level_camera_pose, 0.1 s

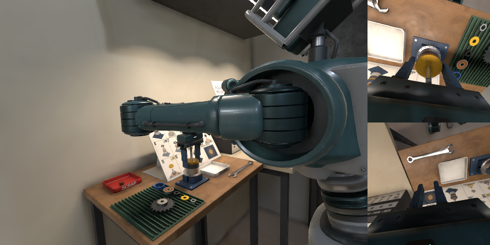R 223 157 899, 1 100 0, -69 1 -73, 26. L 18 258 738, 0 100 0, -68 0 -73, 67. Base. Camera 1227, -1 13 99, 100 6 0
R556539475501600500431501427026 L505565434500600500432500427067 B500500500

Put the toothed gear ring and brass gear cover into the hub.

L505565434500600500432500427075
